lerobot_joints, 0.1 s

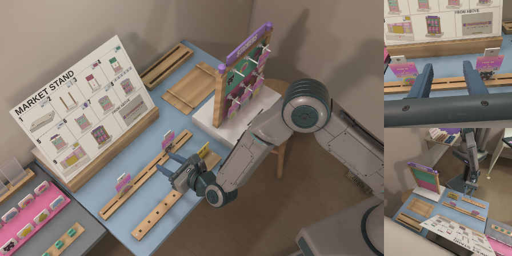R joints -34 56 25 110 31 -64 -28, 521 475 162, 85 41 -34, 44 -90 0, 44. Torso joints 578. Base. Camera -56 643 1218, 52 -23 -83, -40 -92 1
{"j1.pos": -34.5, "j2.pos": 55.7, "j3.pos": 25.0, "j4.pos": 109.5, "j5.pos": 31.0, "j6.pos": -64.2, "j7.pos": -28.3, "grip.pos": 40, "t1.pos": 578.3, "forward.pos": 0.0, "left.pos": 0.0, "turn_left.pos": 0.0}

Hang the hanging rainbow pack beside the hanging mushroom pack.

{"j1.pos": -39.5, "j2.pos": 60.2, "j3.pos": 25.4, "j4.pos": 99.7, "j5.pos": 36.2, "j6.pos": -61.6, "j7.pos": -33.2, "grip.pos": 40, "t1.pos": 578.8, "forward.pos": 0.0, "left.pos": 0.0, "turn_left.pos": 0.0}
